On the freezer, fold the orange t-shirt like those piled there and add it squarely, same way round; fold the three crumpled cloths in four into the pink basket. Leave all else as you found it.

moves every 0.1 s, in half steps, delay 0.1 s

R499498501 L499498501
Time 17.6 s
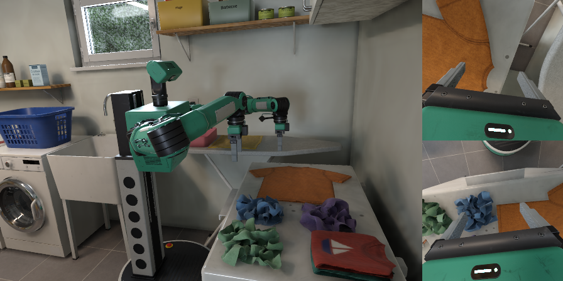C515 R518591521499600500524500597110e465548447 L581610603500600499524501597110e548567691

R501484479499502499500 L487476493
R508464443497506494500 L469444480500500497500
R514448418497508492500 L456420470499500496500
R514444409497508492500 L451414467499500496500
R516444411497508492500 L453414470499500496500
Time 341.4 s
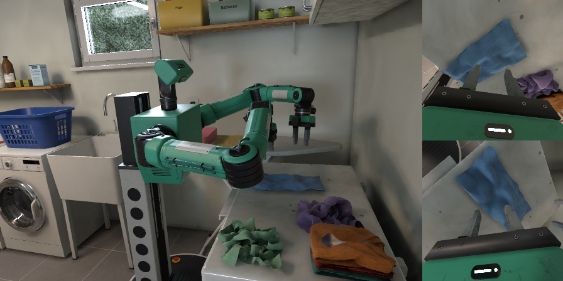C515 R552597538516593534566464566050e515568434 L593595559491599485552492415050e561546653

R514522497500528511500 L482524507500478503500
R517528497503534514500 L477532511500474503500
R517528497503532514500 L479530510500474503500
R517530497501534513500 L477530508500472503500
R517528497501534513500 L477530508501472504500
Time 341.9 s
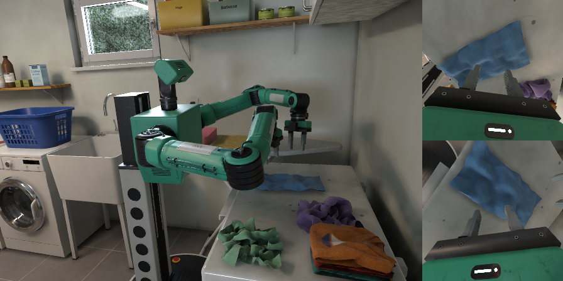C515 R556603537514594532583472547050e516570435 L589601561492598483568493427050e560548657

R517528497501534513500 L476530510501474504500
R517528497501534516500 L477528508501474501500e496504513
R517528497501532516500 L477528508501474501500e494502514
R517526497501532513500 L477528508500474503500e496502510
R516528496501534513500 L477530508501474504500e497510511
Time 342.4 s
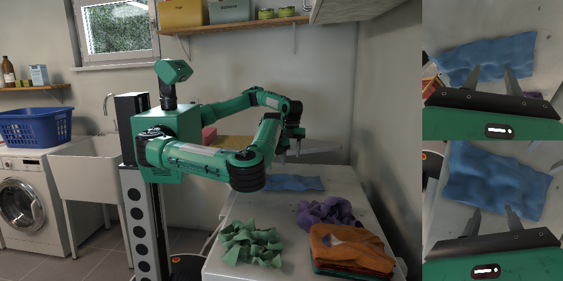C515 R561611537511595529597483519050e518573437 L583610563494598483584496446050e559550662

R517528497501534513500 L479528510500474503500e497512511
R517528497501534513500 L479530510500474503500
R517526497503534514500 L477528508500474503500
R516528496503534514500 L477528508501474504500
R516526496501530513500e506508508 L477528508501474504500
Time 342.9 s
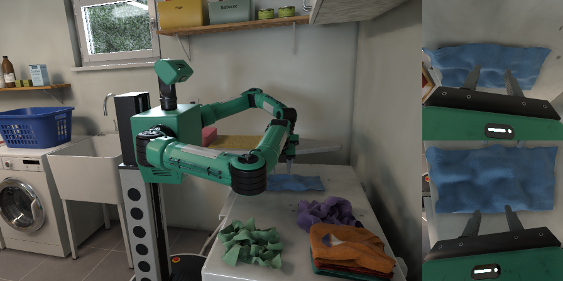C515 R566619536508596527599495488050e519577439 L578618566495598481594499467050e557552665

R510516499501518507500 L486518506501484501500
hold
R497498500500502500500
hold
hold
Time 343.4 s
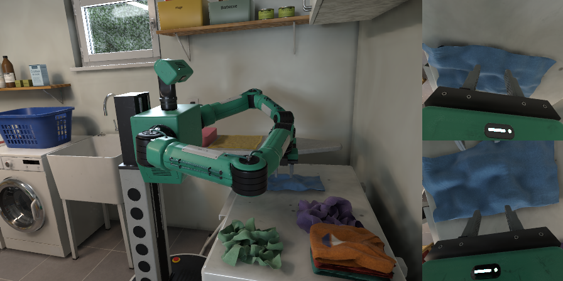C515 R568622536506596527597500476050e520578440 L576621567495598482597500476050e557554667

hold
hold
L497498497
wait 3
R497522500 L496522496
R496546501 L494548492
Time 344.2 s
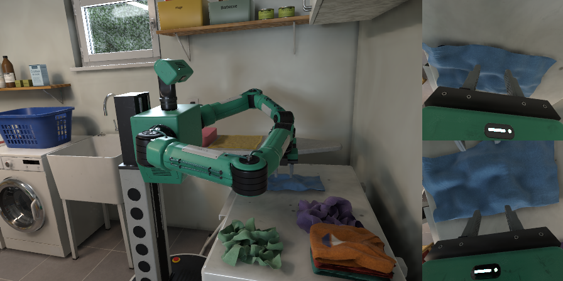C515 R568622536506596527597500476050e520578440 L576621566495598482597500476050e557553667

R496558501 L493560490e513524482
R497554503 L493556490e511520483
R497544503 L494544494
R497532500 L496532499
R497516500 L497516500
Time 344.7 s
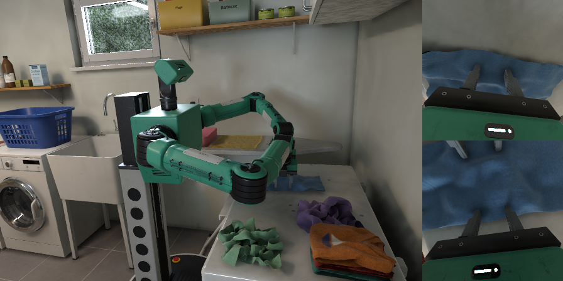C515 R568635536506596527597500476050e519585441 L575634564495598482597500476050e559559664

hold
hold
R499504499500500500493 L499504499500500500493
hold
L497504500
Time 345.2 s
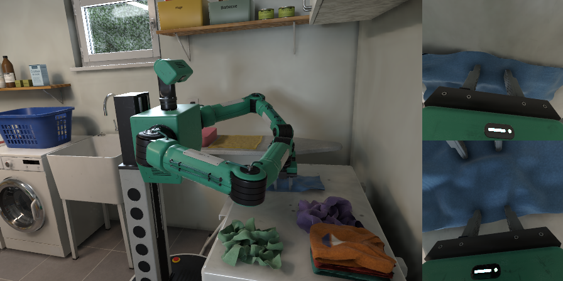C515 R568636536507596527597500476043e519586441 L575636564496598481597499476046e559560663

hold
R499504499500500500494 L497504500501500501494
hold
hold
R499504499499500499493 L499504501500500500493
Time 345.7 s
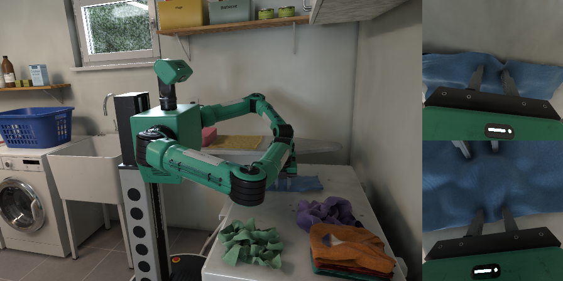C515 R568636536507596527597500476037e519586441 L575636564496598482597500476037e559560663

hold
hold
R499504499499500501494 L497504500500500500494
hold
hold
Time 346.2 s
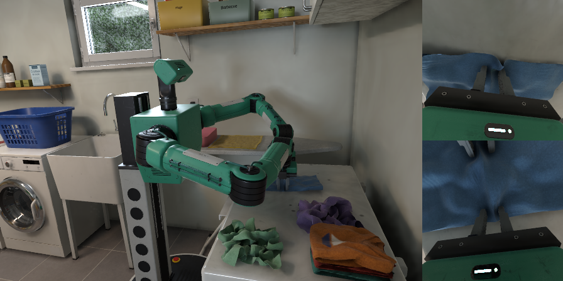C515 R567636536507596527597500476025e519586441 L575636564496598481597499476025e559560663

hold
R500502500500500500493 L497504500501500501493
hold
hold
hold
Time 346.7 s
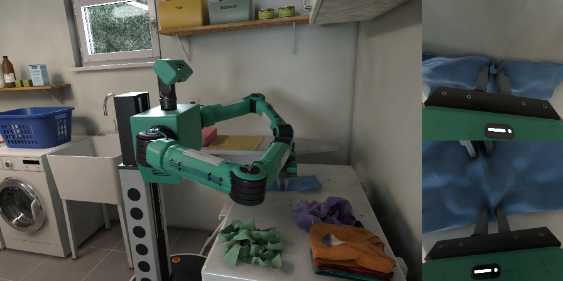C515 R568636536506596527597500476018e519586441 L575636564496598482597500476018e559560663

R499502499501500499494 L499504501500500500494
hold
hold
hold
R499504499497500500496 L497504500500500500496
